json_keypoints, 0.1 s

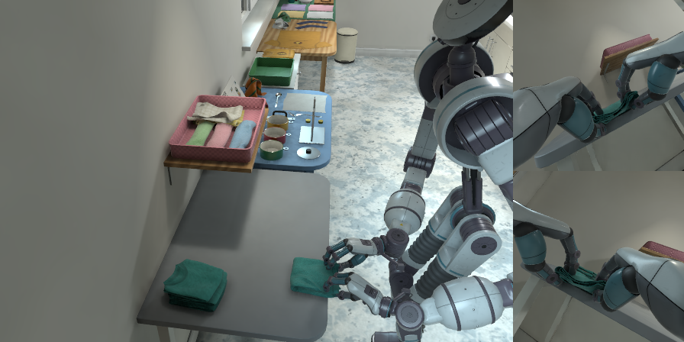R 371 175 759, 72 34 -60, 59 14 80, 3, tips 23 51 150, 30 74 153, 6 75 153. L 366 273 757, 72 -33 -61, -60 13 -79, 16, tips 21 -39 153, 30 -77 154, 6 -75 155. Base. Camera 456 1285 1892, 13 -82 -56, -99 -15 -1
{"right": {"points": [283.9, 133.3, 830.3, 364.1, 172.9, 749.4, 377.7, 176.2, 768.0], "thumb": [22.9, 50.9, 149.5], "index": [29.8, 74.1, 152.7], "middle": [5.9, 75.1, 152.5]}, "left": {"points": [279.5, 312.7, 830.1, 355.3, 275.3, 743.1, 377.2, 270.5, 771.8], "thumb": [21.4, -39.0, 153.0], "index": [29.6, -77.2, 154.2], "middle": [6.1, -74.5, 154.6]}, "base": [0.0, 0.0, 0.000]}

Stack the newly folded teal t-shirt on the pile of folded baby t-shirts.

{"right": {"points": [282.0, 133.3, 830.3, 363.0, 173.1, 750.7, 374.8, 176.0, 766.6], "thumb": [24.9, 69.3, 142.5], "index": [29.2, 59.4, 147.4], "middle": [5.9, 67.7, 150.3]}, "left": {"points": [277.7, 313.2, 829.9, 355.9, 275.3, 745.9, 373.1, 271.6, 768.6], "thumb": [21.5, -42.9, 153.0], "index": [29.6, -73.1, 154.2], "middle": [6.1, -69.4, 154.6]}, "base": [0.1, 0.0, 0.000]}
